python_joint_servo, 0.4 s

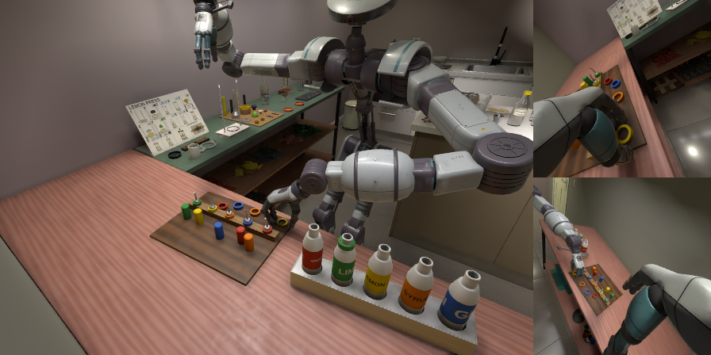R joints 96 73 -31 114 105 -95 2, 539 -363 516, 0 0 -100, 74 68 0, 119, tips 21 -14 152, 30 130 154, 6 130 155. L joints 91 55 -90 114 76 -43 -8, 606 108 30, 0 0 -100, -40 92 0, 49, tips 21 -23 153, 34 -92 155, 8 -93 154. Torso joints 492. Base. Camera 1130 661 677, -55 -66 -52, -75 66 -4
right.servo_j([1.672, 1.268, -0.536, 1.994, 1.829, -1.658, 0.039])
right.gripper.move(0.119)
right.move_thumb(0.021, -0.014, 0.152)
right.move_index(0.030, 0.130, 0.154)
right.move_middle(0.006, 0.130, 0.155)
left.servo_j([1.580, 0.961, -1.563, 1.998, 1.334, -0.756, -0.134])
left.gripper.move(0.049)
left.move_thumb(0.021, -0.023, 0.153)
left.move_index(0.034, -0.092, 0.155)
left.move_middle(0.008, -0.093, 0.154)
torso.move(0.492)
base.move(0.000, 0.000, 0.000)

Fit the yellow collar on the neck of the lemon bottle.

right.servo_j([1.672, 1.267, -0.536, 1.993, 1.828, -1.658, 0.039])
left.servo_j([1.578, 0.960, -1.563, 1.997, 1.331, -0.753, -0.134])
left.gripper.move(0.039)
left.move_thumb(0.021, -0.030, 0.153)
left.move_index(0.034, -0.085, 0.155)
left.move_middle(0.009, -0.089, 0.155)
